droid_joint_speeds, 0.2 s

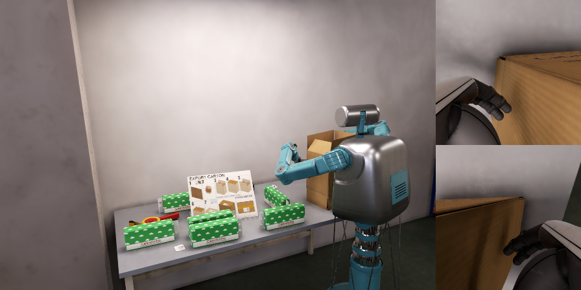R joints -51 115 36 71 142 -94 37, 386 -409 1019, -62 74 -27, 29 -10 -95, 79, tips 20 0 125, 25 94 126, 4 93 125. L joints 70 14 -56 87 96 -95 105, 405 -52 1019, -70 -67 -26, -30 -6 95, 76, tips 13 -1 124, 21 -93 125, 4 -93 125. Torso joints 298. Base. Camera -745 1531 1607, 80 -57 -21, -59 -81 -5

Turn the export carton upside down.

[-0.08, 0.03, 0.00, -0.28, 0.01, -0.14, -0.20, 0.18, -0.022, 0.004, 0.000, -0.014, -0.012, 0.003, 0.000, 0.000, 0.000, -0.03, 0.15, 0.05, 0.08, 0.05, -0.05, -0.05, 0.18, 0.010, 0.001, -0.002, 0.000, 0.000, 0.000, 0.000, 0.000, 0.000, 0.000, 0.000, 0.000, 0.00]
